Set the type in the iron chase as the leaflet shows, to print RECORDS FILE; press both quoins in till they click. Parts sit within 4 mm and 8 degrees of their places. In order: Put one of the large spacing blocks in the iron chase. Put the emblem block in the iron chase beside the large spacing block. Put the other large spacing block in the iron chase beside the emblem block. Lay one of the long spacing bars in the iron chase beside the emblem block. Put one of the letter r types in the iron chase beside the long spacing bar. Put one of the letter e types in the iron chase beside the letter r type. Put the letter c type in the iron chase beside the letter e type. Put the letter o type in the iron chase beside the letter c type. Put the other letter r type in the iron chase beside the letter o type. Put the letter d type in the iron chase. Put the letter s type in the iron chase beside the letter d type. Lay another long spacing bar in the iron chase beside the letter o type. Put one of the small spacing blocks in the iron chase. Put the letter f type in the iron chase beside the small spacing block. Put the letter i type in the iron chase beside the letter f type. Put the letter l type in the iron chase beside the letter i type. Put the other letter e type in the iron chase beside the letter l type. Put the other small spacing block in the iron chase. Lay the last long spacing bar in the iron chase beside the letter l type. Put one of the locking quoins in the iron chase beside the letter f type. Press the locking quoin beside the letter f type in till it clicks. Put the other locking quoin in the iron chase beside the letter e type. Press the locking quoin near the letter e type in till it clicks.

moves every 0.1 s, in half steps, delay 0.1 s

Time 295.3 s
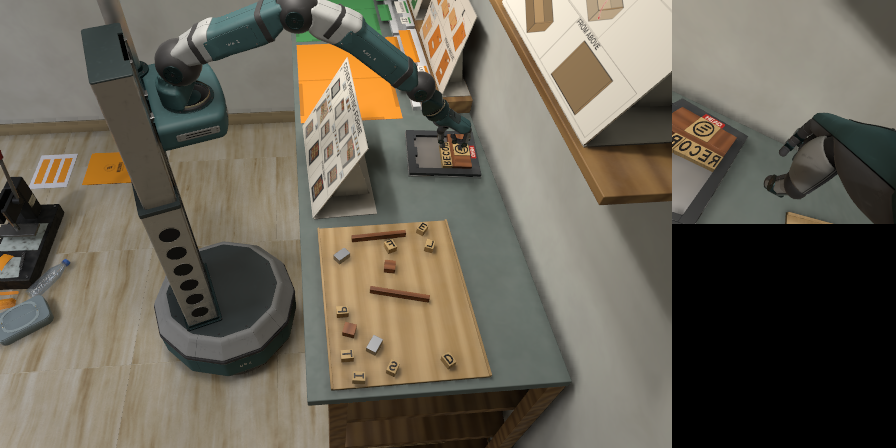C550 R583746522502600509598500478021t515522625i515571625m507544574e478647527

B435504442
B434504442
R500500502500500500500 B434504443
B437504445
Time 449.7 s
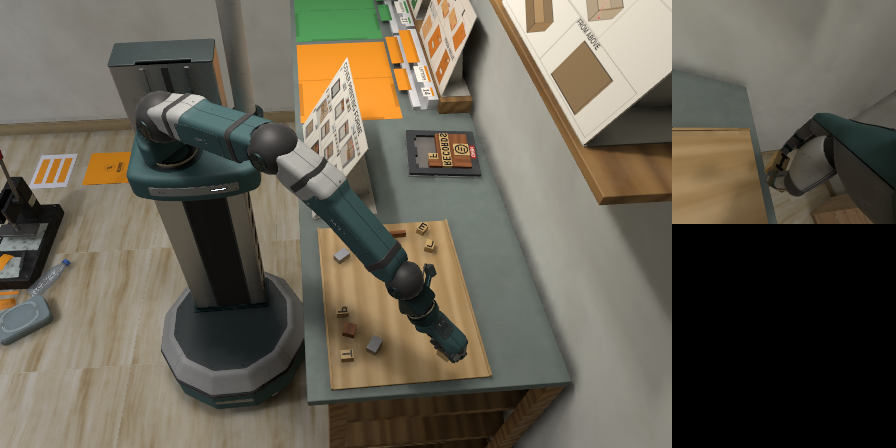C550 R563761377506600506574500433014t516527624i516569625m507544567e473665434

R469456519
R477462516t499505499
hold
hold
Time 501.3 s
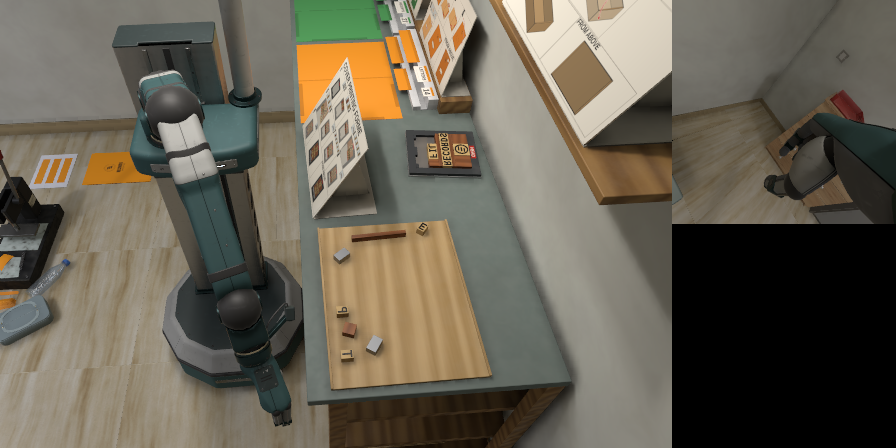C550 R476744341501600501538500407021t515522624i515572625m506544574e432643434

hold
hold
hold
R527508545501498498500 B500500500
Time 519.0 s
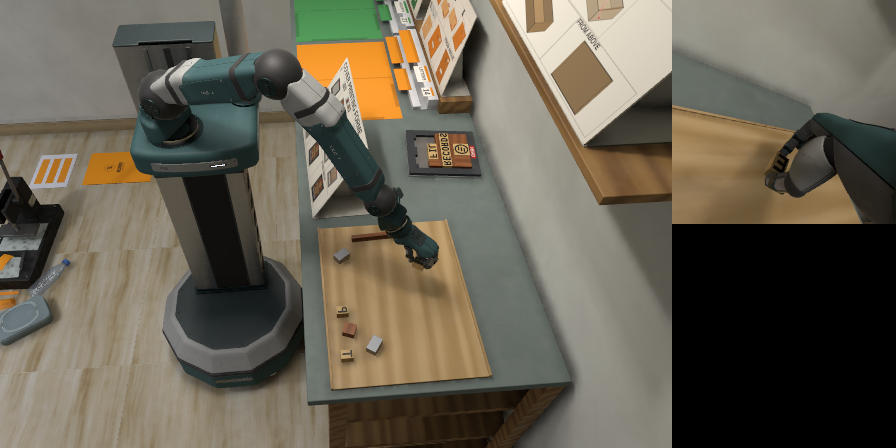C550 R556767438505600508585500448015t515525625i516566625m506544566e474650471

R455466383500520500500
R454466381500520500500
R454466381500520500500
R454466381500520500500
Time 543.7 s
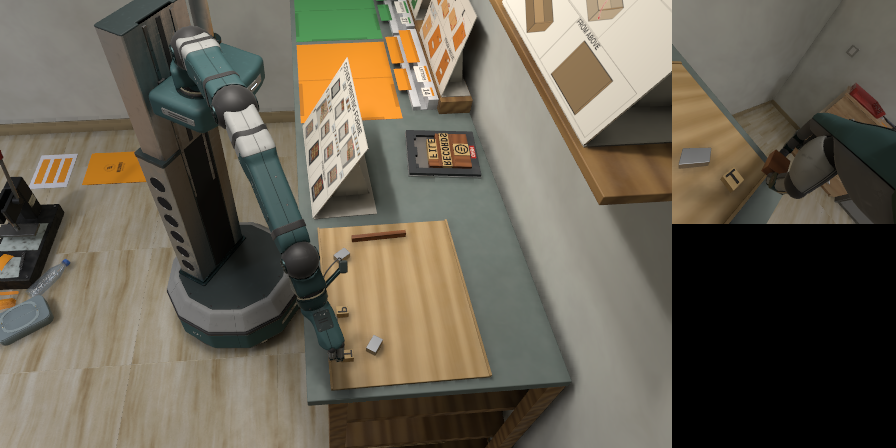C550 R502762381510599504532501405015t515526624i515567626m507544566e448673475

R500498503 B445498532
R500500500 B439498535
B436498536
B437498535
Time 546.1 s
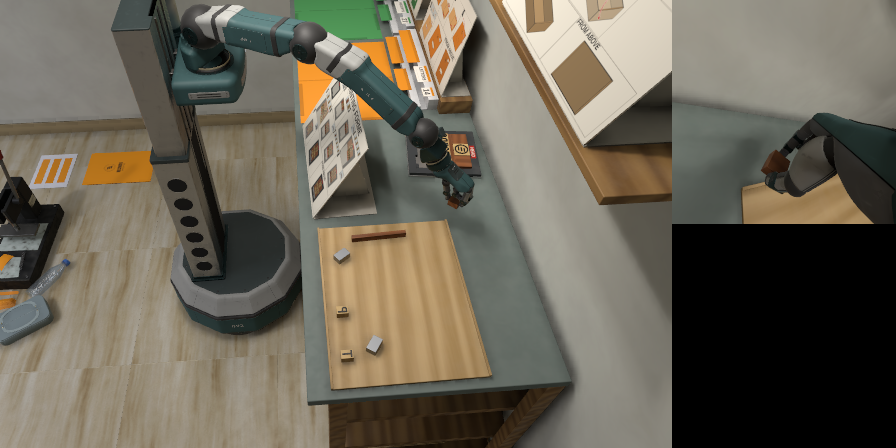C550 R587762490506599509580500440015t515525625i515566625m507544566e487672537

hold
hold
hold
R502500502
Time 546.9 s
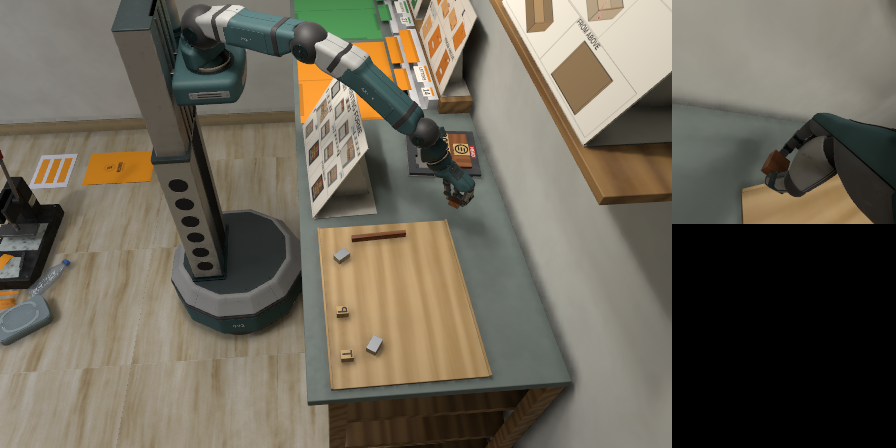C550 R586762489507599509580500440015t515525625i515566625m507544566e487672537

R492514609498482500500t500510498i501491498m500500499
R489516632496478501500i501490498m500500498
R491518631496478501500t500511497
R490518629498478502500m500501498
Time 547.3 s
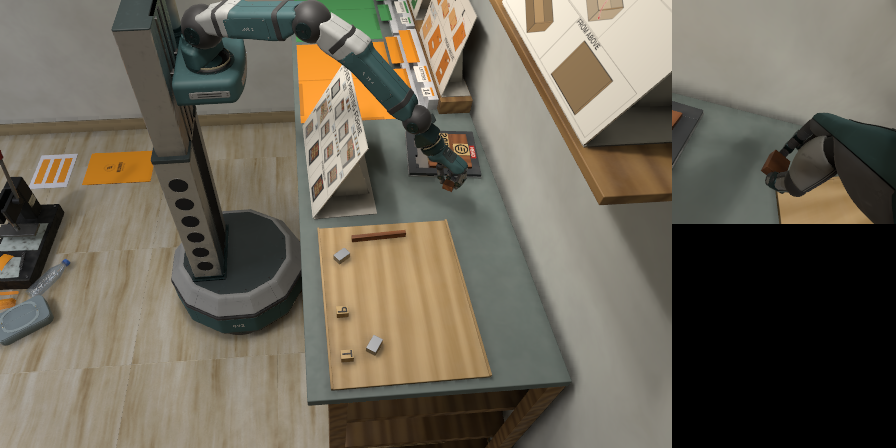C550 R585764511506600507587499451014t515526625i515566626m507544565e489663544

R491518631498476502500i502489497
R491518633496476501500
R491518633498476500500
R491518633498476500500
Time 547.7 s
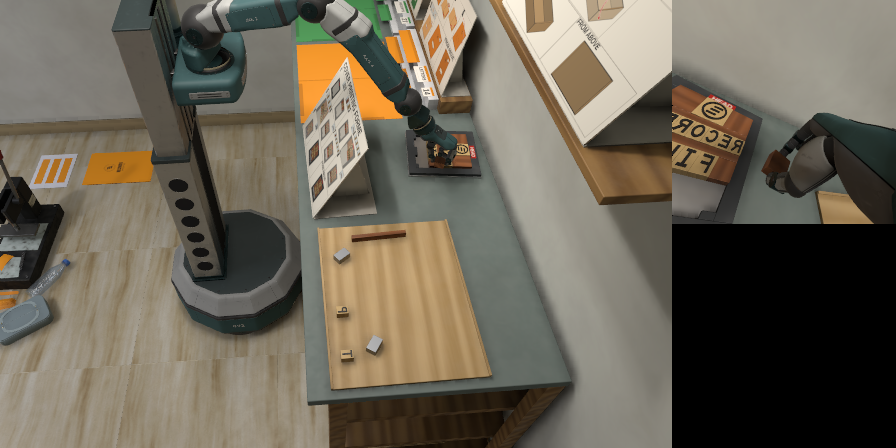C550 R582768538504600505594498467015t515526624i515566626m507545563e490656556

R491518633498474500500
R491518633496474501500
R493520631498474500500
R494524616498478498500
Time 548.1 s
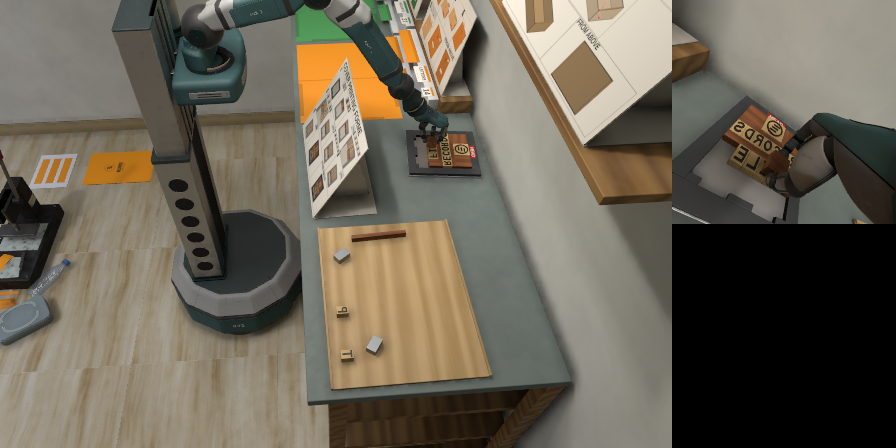C550 R580772566503600503599498485015t515526624i515566626m507545563e492654568

R493530594498482498500
R496520554500490500500
R499506521
hold
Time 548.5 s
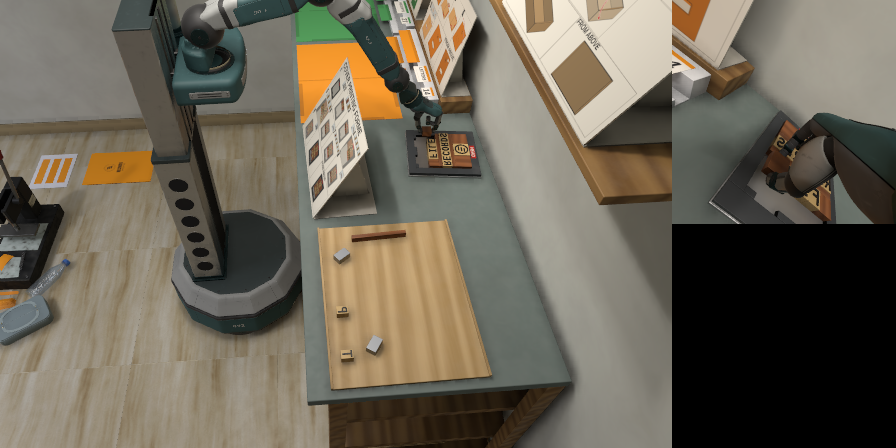C550 R579777581503600503600497496015t515526624i515566626m507545563e494656577

Rt502510498i501490498m500500499
hold
hold
hold
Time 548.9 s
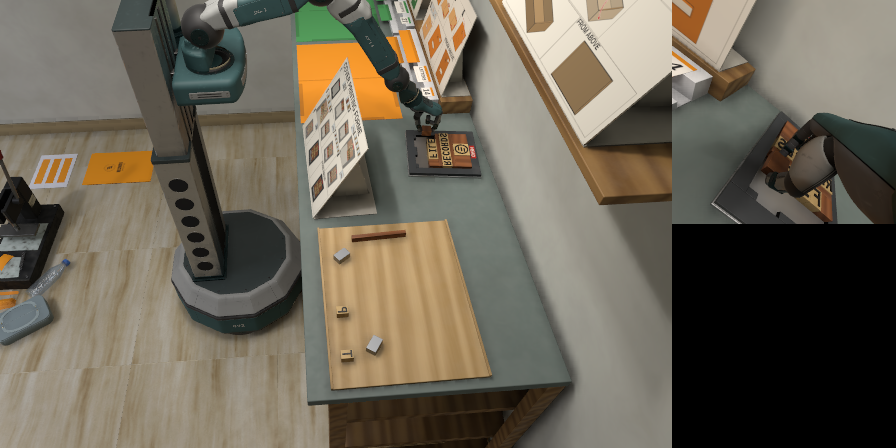C550 R579777582503600503600497496015t516526624i515566626m507545562e494656578

R500518498502502502500
R500534498504506501500
R499526494
R500508492500502500500
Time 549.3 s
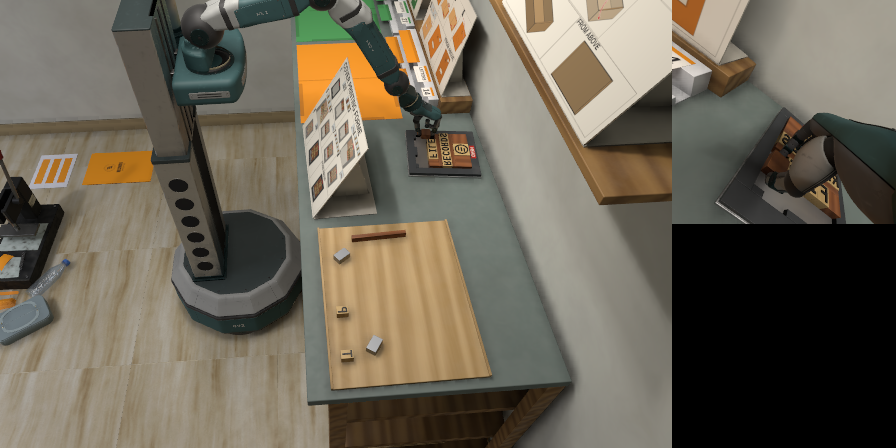C550 R579782582502600505600498493015t516526624i515566626m507545562e495659577

R499502494
hold
R500506500
R500510500
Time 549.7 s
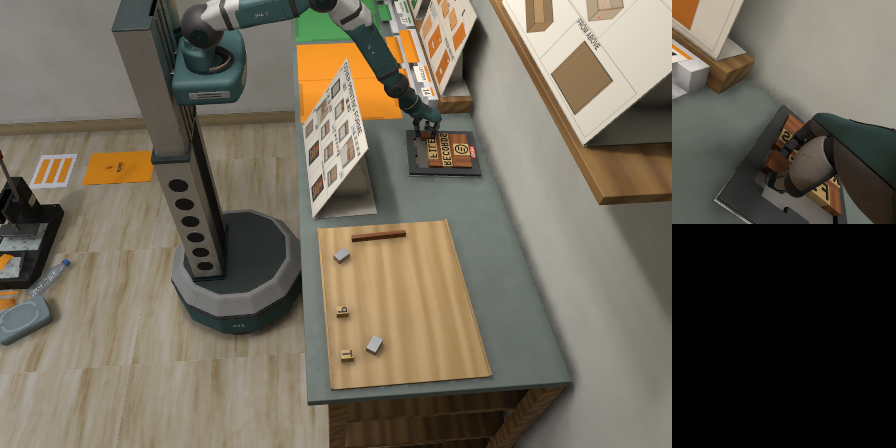C550 R579782581502600505600498493015t516526624i515566626m507545562e495660577

R500510500
R500510500t500510498i502490497
hold
hold
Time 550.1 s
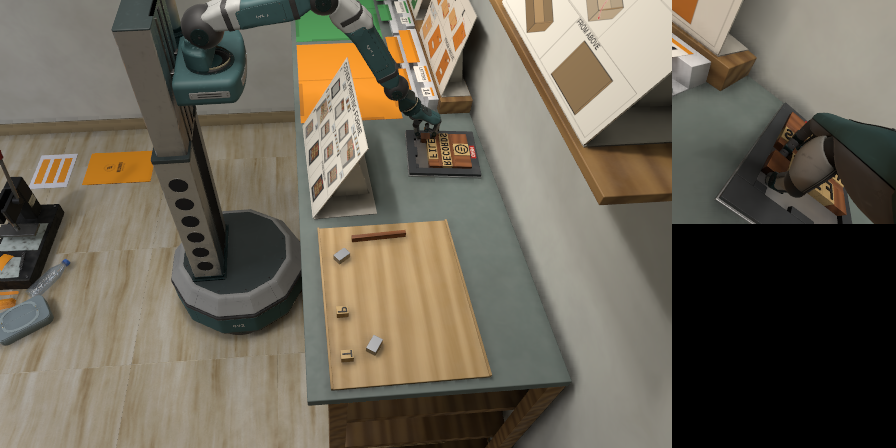C550 R579784581502600505600498493015t516526624i515566626m507545562e496662577

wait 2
Rt500508498i501493498
Rt500503500i500498500
Rt500499500i500501500
Rt500497500i500503500
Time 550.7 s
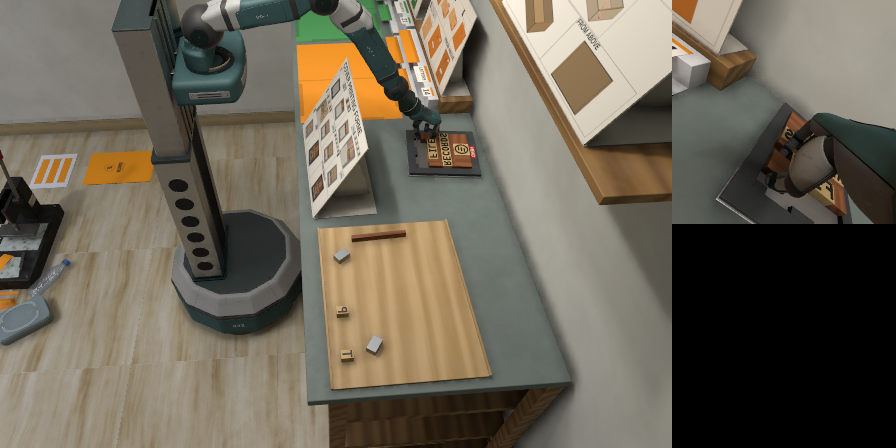C550 R579784581502600505600498493016t515525625i515567626m507545562e496662577

Rt500496500i500504500
Ri500503500
Rt500497500
Rt500497500
Rt500496500i500502500
Ri500503500
R498500500t500495500
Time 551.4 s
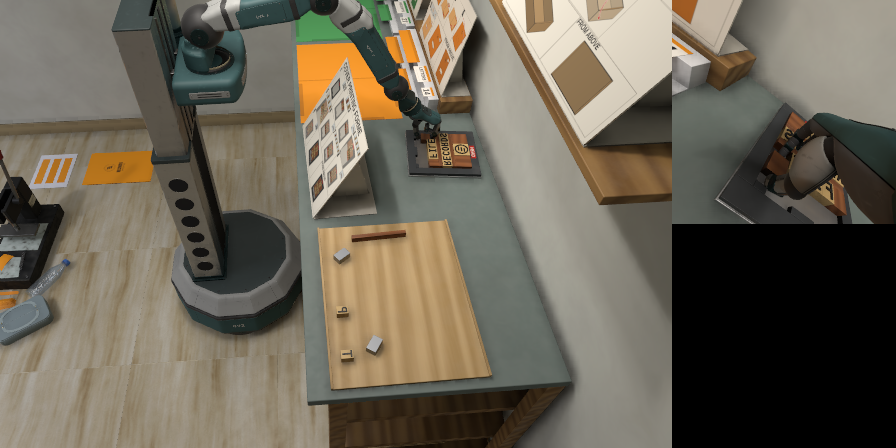C550 R579784581502600505600498493020t515522624i516569625m507545562e496662577

hold
R498500500i500503500
R498498500t500495500i500503500
R498496500t501494501
R500490500498498502500
R500484500497496503500
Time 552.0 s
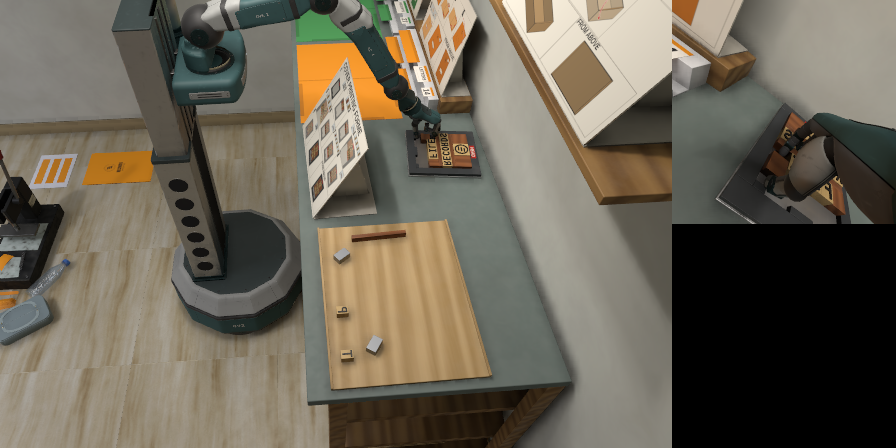C550 R579783581502600505600498493022t515521624i516571625m507545562e495661577

R500478500t500501500m500499503
R498478500498496502500t500504500i500499500m500499506
R488484501497498505500t499505500
R476490501500498510500m499500506
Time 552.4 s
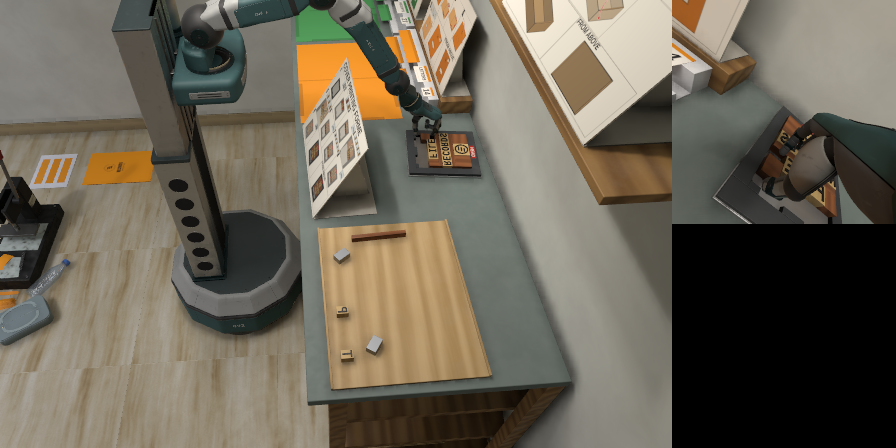C550 R578779581501600503600500496024t516519625i516572625m507544565e494658577

R457490502501500522500m499500506
R447492502501500533500
R455502502499500525500m500500503
R472512502
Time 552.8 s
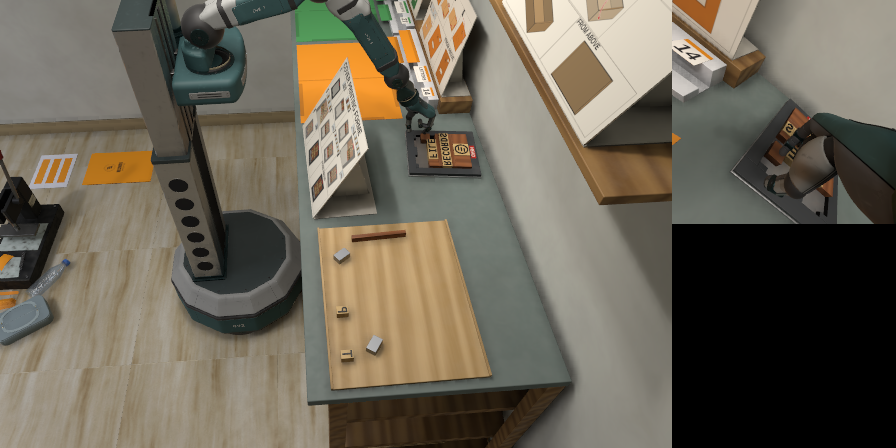C550 R570777581486599503599514496021t515522625i516571625m506544573e493653577

R488520501
R500524500
R512516499
R524506499
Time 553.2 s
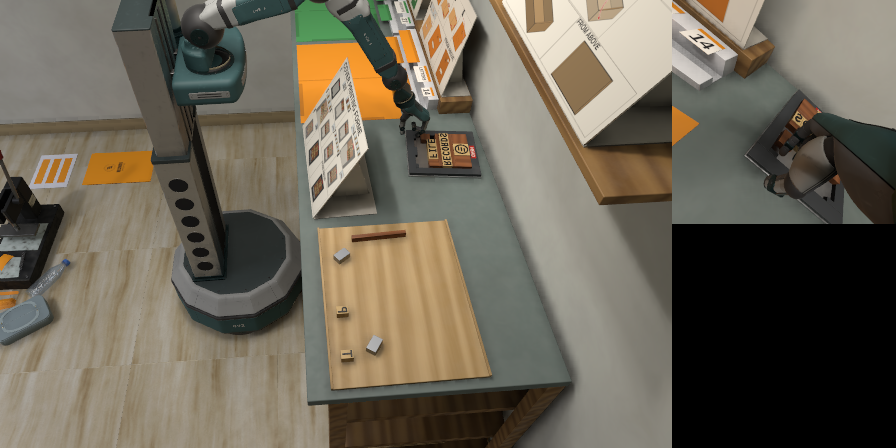C550 R566781581482598503598519496021t515522625i516571625m506544574e493655577

R528500498500500500500
R526498498
R516498500
hold
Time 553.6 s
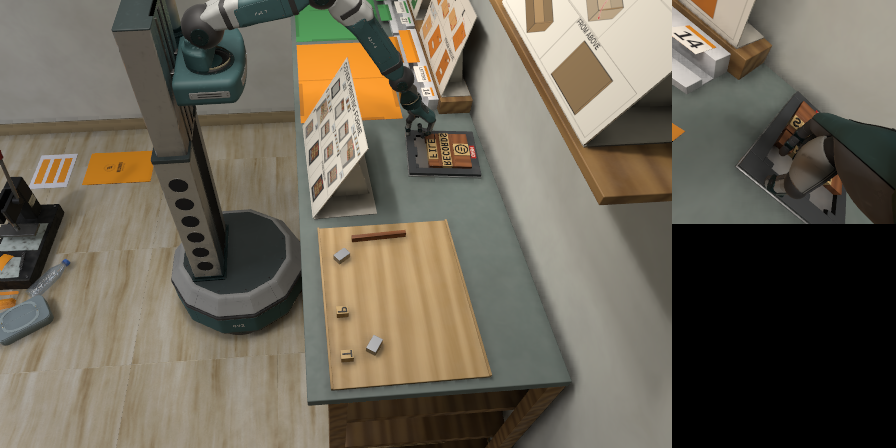C550 R571782581481598502598519496021t515522625i516571625m506544574e495658577

R502500500
Ri499501501
R500500500
R498496500
R496490499i499502500
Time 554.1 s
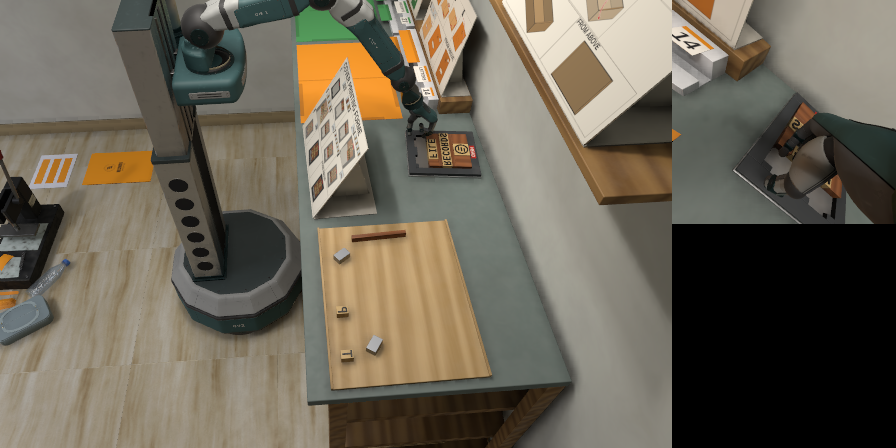C550 R572782581481598502598519496020t515522625i515571626m506544574e495659577

R499472496500500498500
R506454488499500494500
R525446466495500479500i500499500
R539452446492500467500
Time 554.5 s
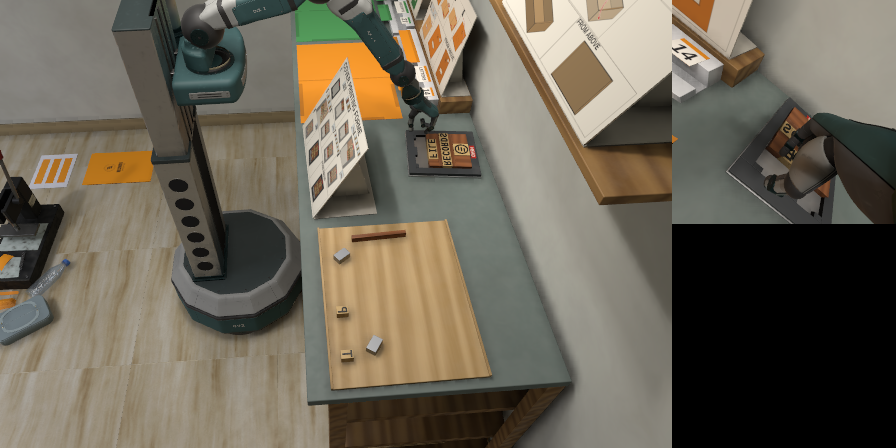C550 R573774579486599502599514496021t515522625i515572626m506544574e493654577

R529470458494500475500
R511490483
hold
hold
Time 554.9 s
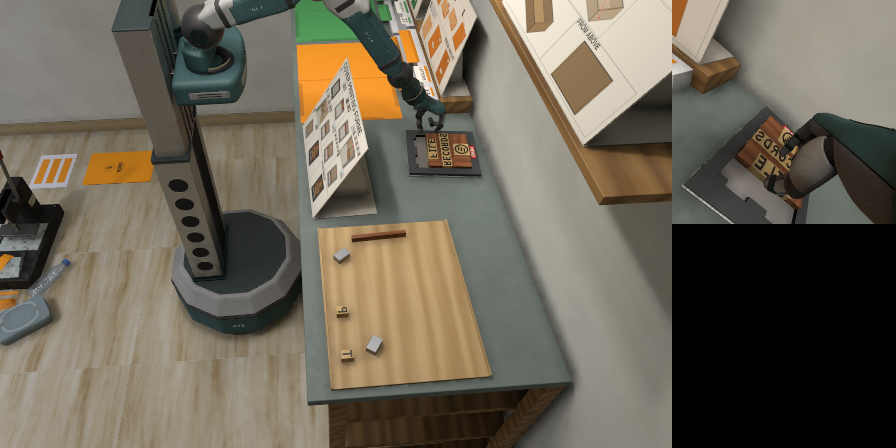C550 R579769572500600499600500496021t515522625i515571626m506544574e491650573

R500500498
hold
hold
hold
R500496498
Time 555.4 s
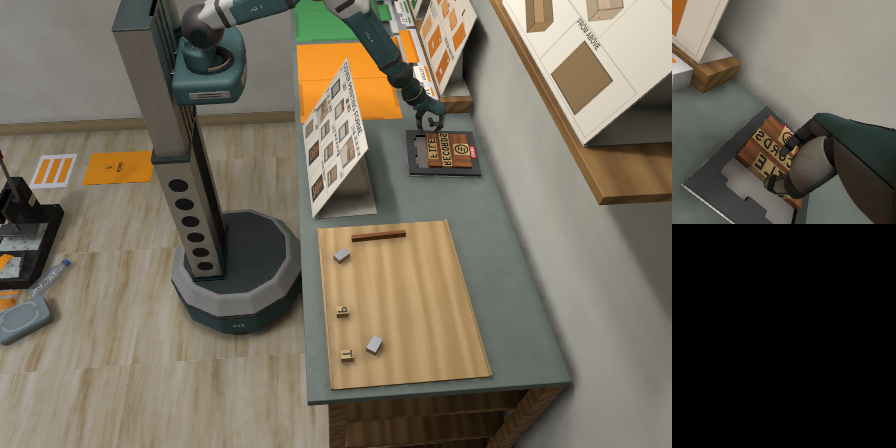C550 R579769572500600499600500496021t515522625i515571626m506544574e491651573

R500484498e500484500
R500466500e500466500
R500452500e500454500
R500448500e498450500
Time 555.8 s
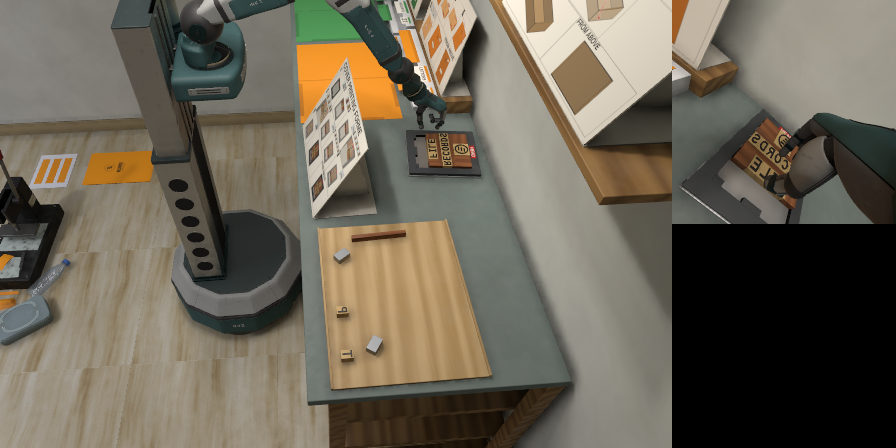C550 R579764572500600499600500496021t515522625i515571626m506544574e491647573

R500452500e498452500
R500456500e500456500
R500462500e502462500
R500476500e504474499
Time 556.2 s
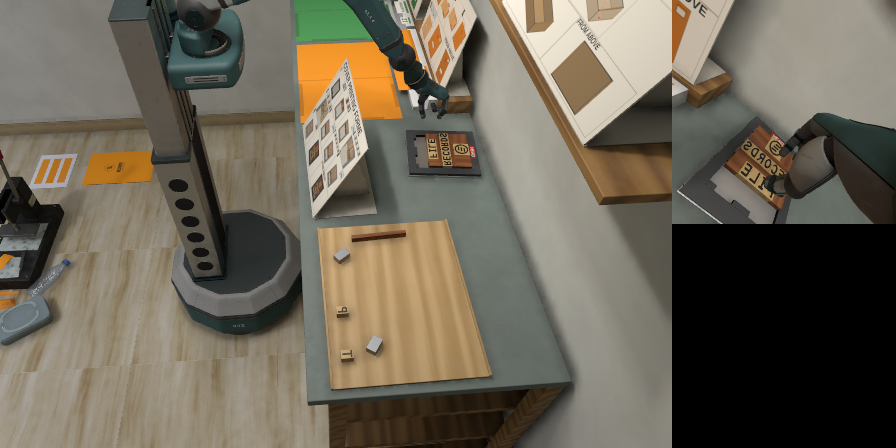C550 R579754572500600499600500496021t515522625i515571626m506544574e491636573

hold
hold
hold
hold
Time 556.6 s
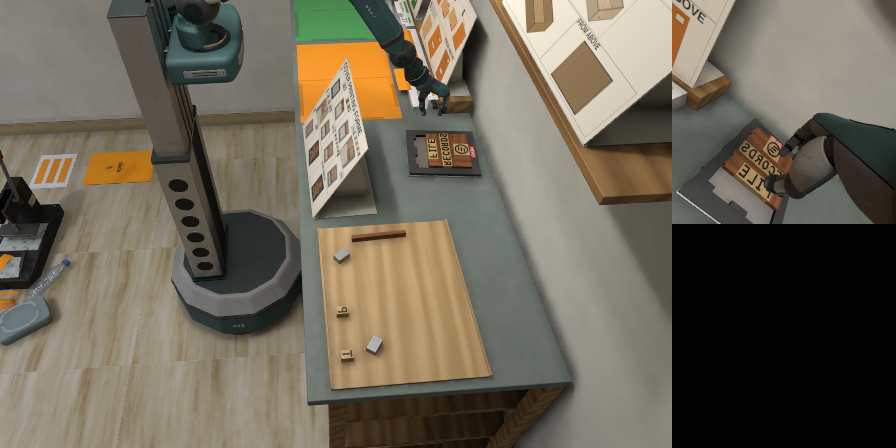C550 R579752572500600499600500496021t515522625i515571626m506544574e491633573

hold
R527484457500508500500
R554468412500514500500
R566460393500516500500
R566460393500514500500
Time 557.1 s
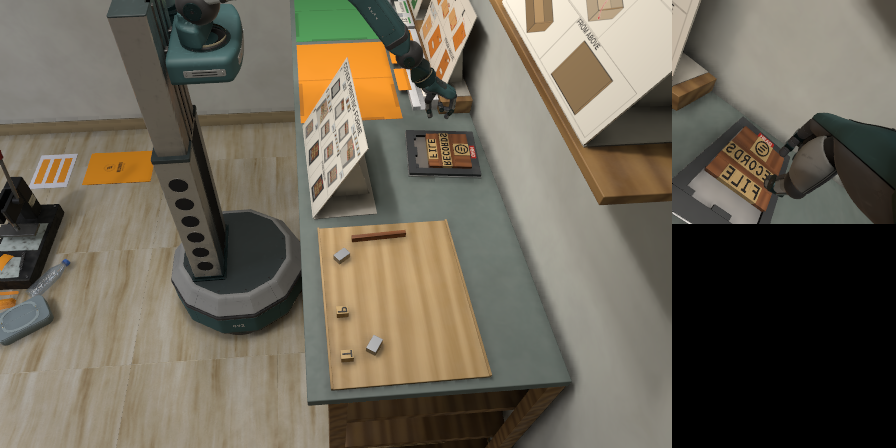C550 R584749563500600499600500491021t515522625i515571626m506544574e492635569

R564460395500514498500
R558464403500514498500
R534478435
R513492475
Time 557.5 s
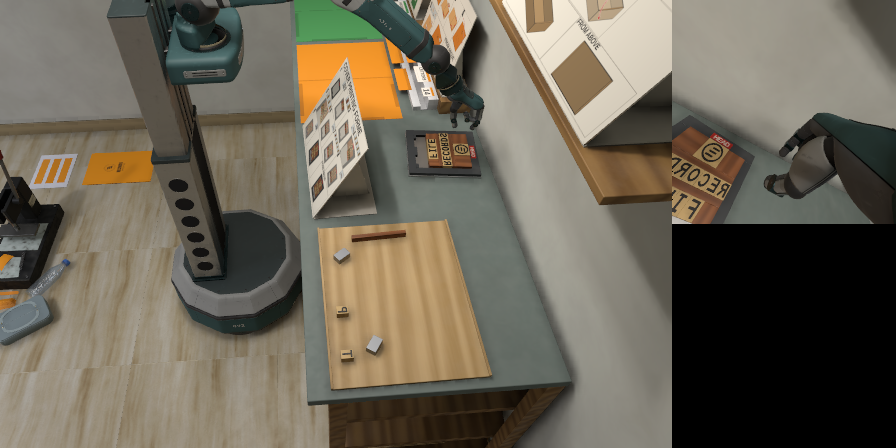C550 R598740541500600499598500480021t515522625i515571626m506544574e494645560

hold
hold
hold
R500500498
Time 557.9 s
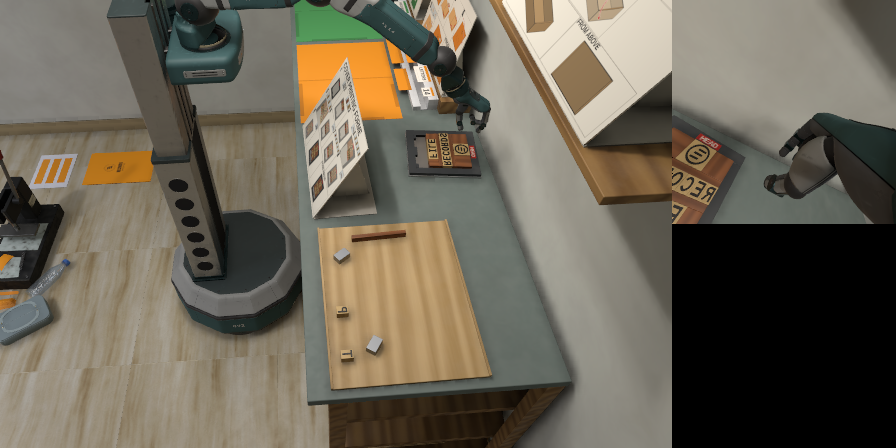C550 R600739538500600498598500479021t515522625i515571626m506544574e494647559

B497500497
B490500489
B478500477
R495496497 B466501465
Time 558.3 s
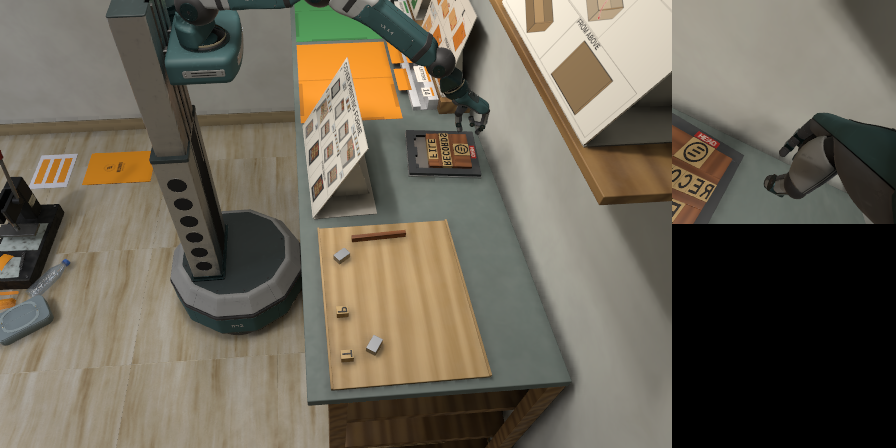C550 R598740536500600498598500478021t515522625i515571626m506544574e492647558

R493496496 B456502454
B448503445
B442503439
R498498501 B437504435
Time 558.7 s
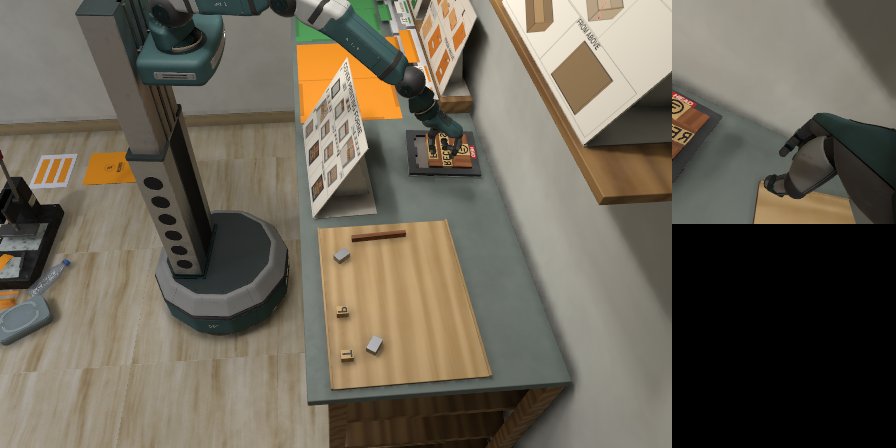C550 R572740508500600498594500465021t515522625i515571626m506544574e471647545

B434504432
R497498499 B434504431
R500498500500500500500 B436504433
B439504437
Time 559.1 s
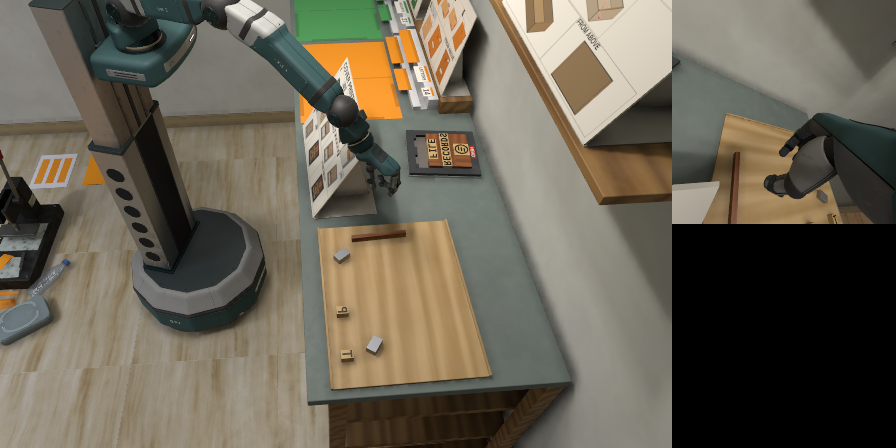C550 R527739475500600498585500447021t515522625i515571626m506544574e435647531

B446503444
R501500502 B454502453
B463502462
R504502502 B474501473
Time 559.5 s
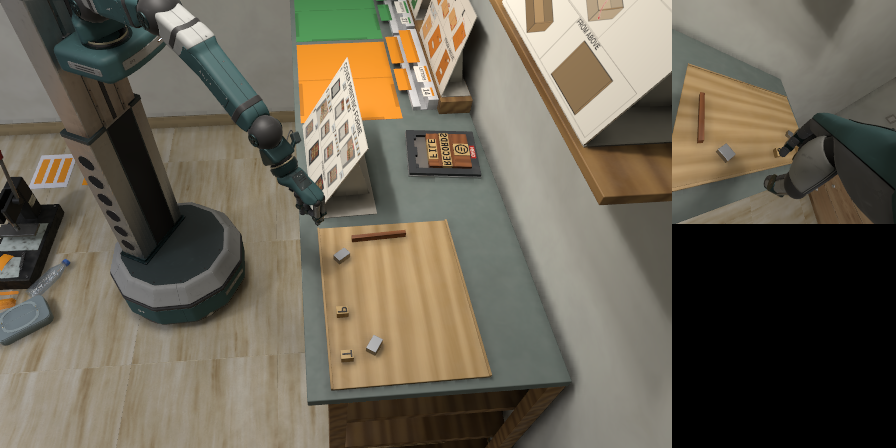C550 R483739454499600499574500433021t515522625i515571626m506544574e403647525

B485501485
R504502501 B496501495
B506501494
B514500487
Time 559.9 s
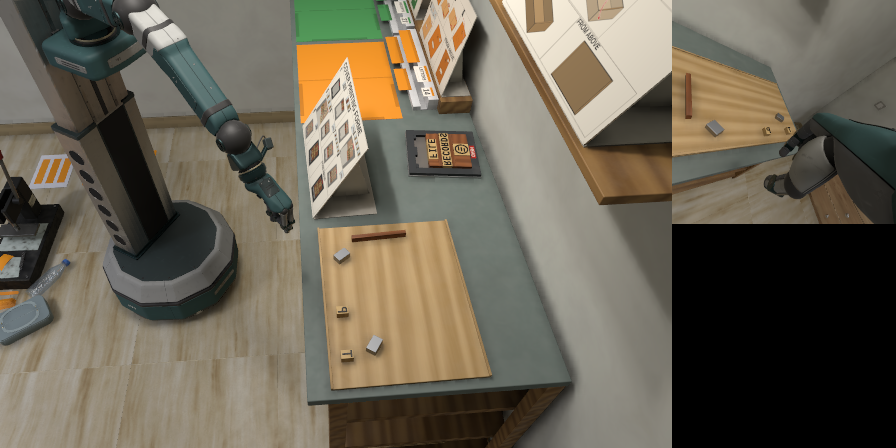C550 R470739450499600499571500429021t515522625i515571626m506544574e393646525

B521500478
R498502496 B528500471
B534499464
B541499457
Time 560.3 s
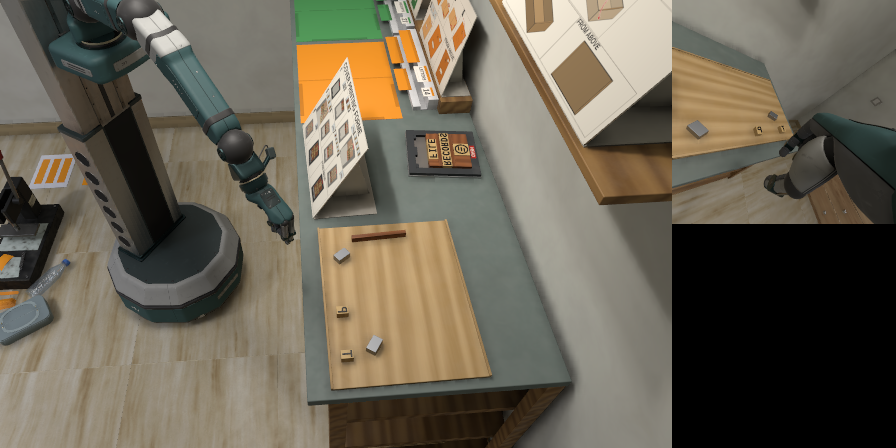C550 R470739439499600499567500426021t515522625i515571626m506544574e397646518

B547498454
B552498449
R500502497 B557497445
B562497441
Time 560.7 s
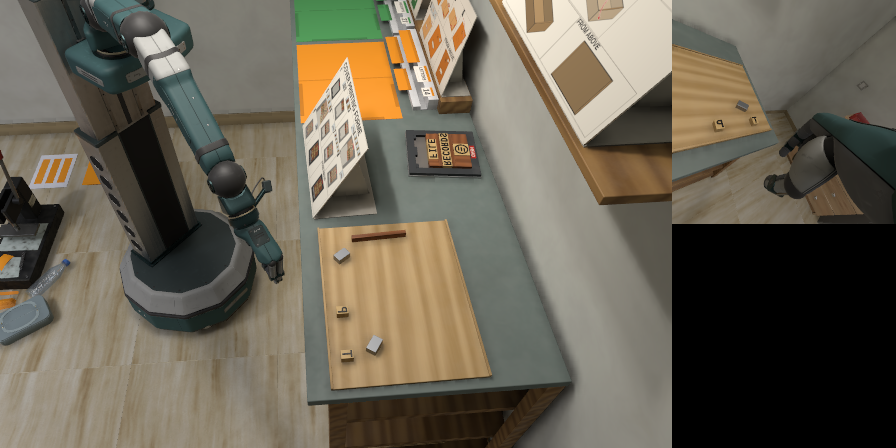C550 R466739411499600499557500418021t515522625i515571626m506544574e403646498

B565496437
B568496434
B571495433
R499500497 B572495432
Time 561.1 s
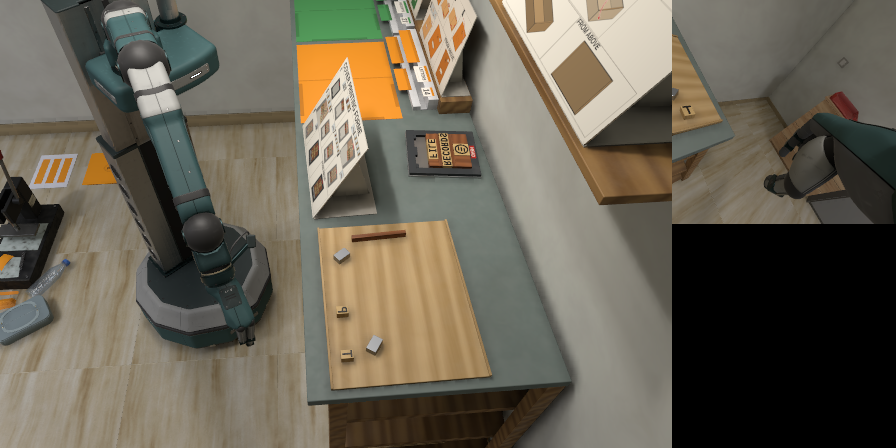C550 R454739373499600499541500409021t515522625i515571626m506544574e408647470

B573495432
B572495433
B572495433
B570495436
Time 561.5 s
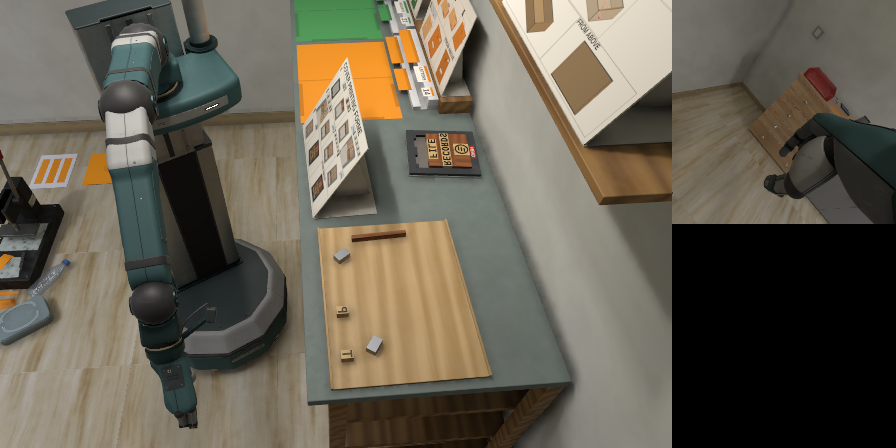C550 R432739333498600499521500402021t515522625i515571626m506544574e408647438

B568495438
B565496441
B562496446
R500498502 B558496448
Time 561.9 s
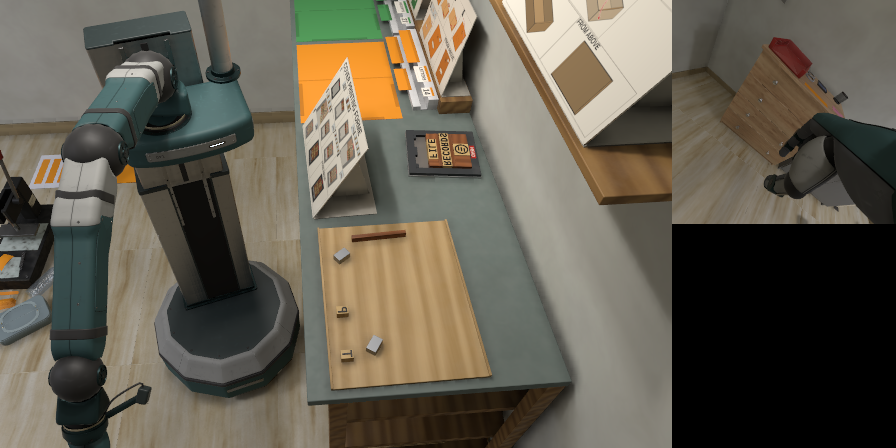C550 R405740300498600500502500400021t515522625i515571626m506544574e401647408

B552497453
R500498502 B547497459
B541498464
B534498470
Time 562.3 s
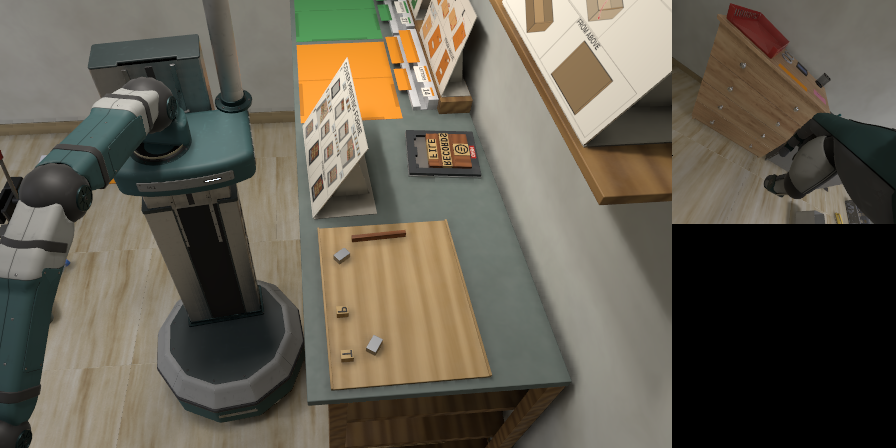C550 R380740279498600500487500401021t515522625i515571626m506544574e393647386

R502500502 B527498476
B521499482
R502498502 B513499490
B506499495
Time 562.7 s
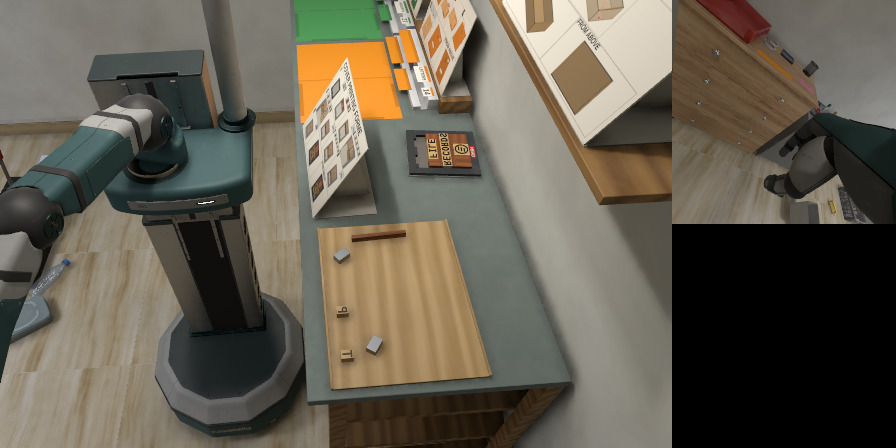C550 R366740269499600500480500402021t515522625i515571626m506544574e387647375

hold
hold
hold
hold
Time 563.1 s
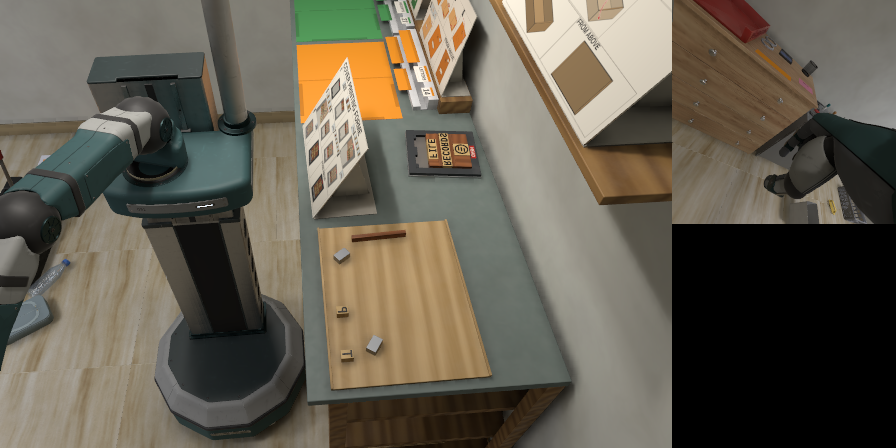C550 R365739268499600500479500402021t515522625i515571626m506544574e386647373

hold
hold
hold
hold
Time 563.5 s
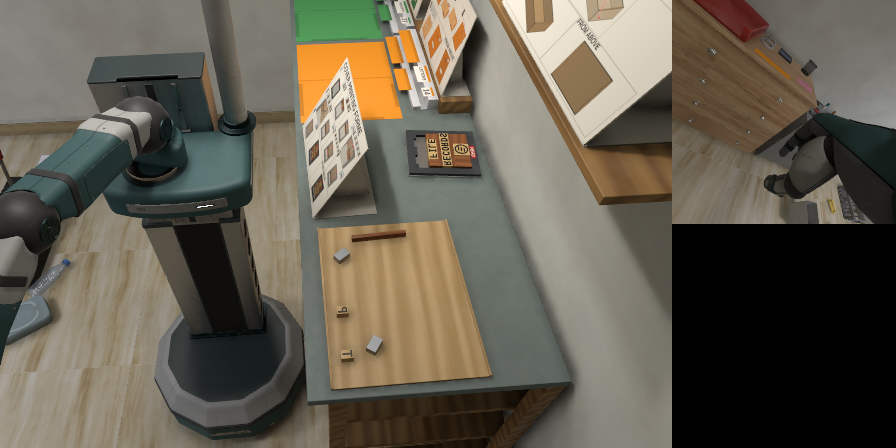C550 R365739268498600500479500402021t515522625i515571626m506544574e386647373

hold
R532508542500496500500t500505500i500494500 B500500500
R565516583500490502500t500506500i500493500
R579516603500488502500t500506500i500492500
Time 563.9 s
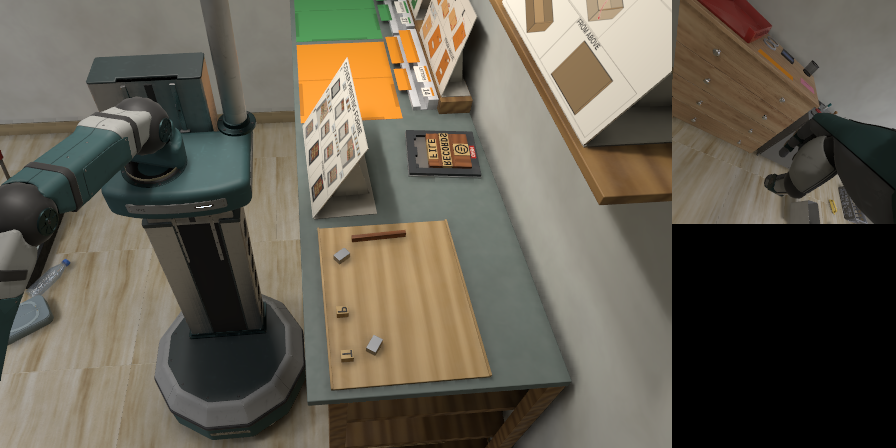C550 R369741273498600500481500402017t515524625i515569626m506544574e387643374

R579518603500488502500t500505500i501492500
R579520601502488501500t500505500i501492500
R579520601502486501500t500505500i501492500
R579520603502484501500t500505500i501492500
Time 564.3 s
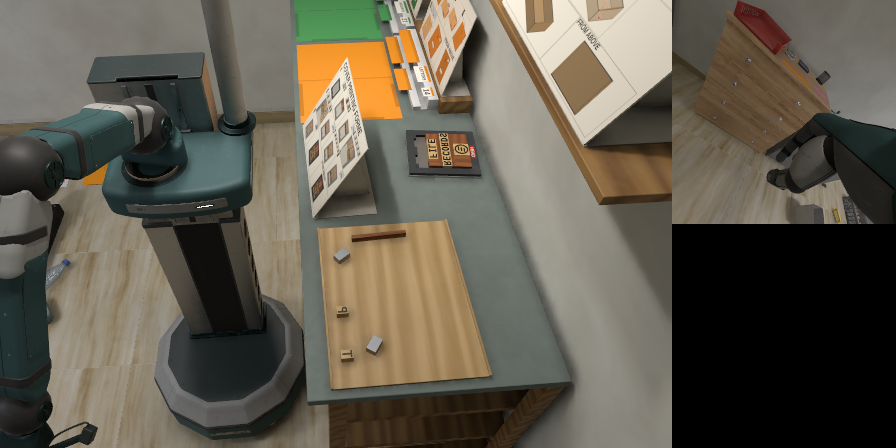C550 R386745295497600499490499400006t515531625i516559626m506544574e394626380

R581520602502484501500t500505500i501493499
R581520600502484501500t500506500
R581520600500482502500t500506500
R581520600500480502500t500506500
